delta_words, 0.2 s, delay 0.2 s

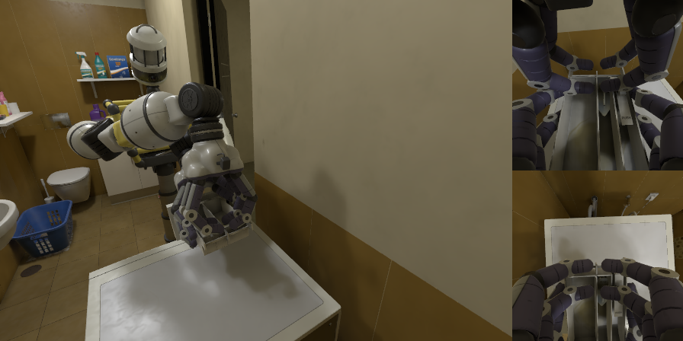R -96 382 528, 13 95 -27, -87 -2 -48, 14, tips 30 -20 211, 29 20 211, -29 17 207, -29 -20 211. L -120 409 579, 42 54 -73, -89 7 -46, 129, tips 29 76 234, 29 -78 235, -29 -77 235, -29 77 234. Camera 588, -1 38 93, 100 2 0

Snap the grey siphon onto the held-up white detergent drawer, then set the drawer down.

R right 3 down 15 near 2 tipnear 1 tipright 1 close 1t500500500i500499500m500511512r500500500 L left 4 up 15 away 1 tipnear 1 close 15t501477499i500535497m500536497r500463497
